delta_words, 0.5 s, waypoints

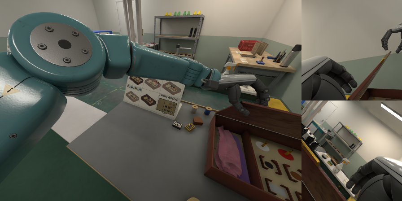R 562 156 42, 7 88 46, 14 -47 87, 34, tips 16 22 124, 21 71 125, 4 71 125. L 304 196 227, 55 72 -43, -84 48 -26, 35, tips 15 -22 124, 21 -73 125, 4 -73 125. Base. Head 0 37. Camera 489, 0 60 80, 100 0 0

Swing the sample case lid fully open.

R right 12 down 29 away 23 cw 1 close 7t500503500i500498500m500498500 L right 0 tipaway 0 open 1t500500501i500500500m499500500 B500500500 E500500
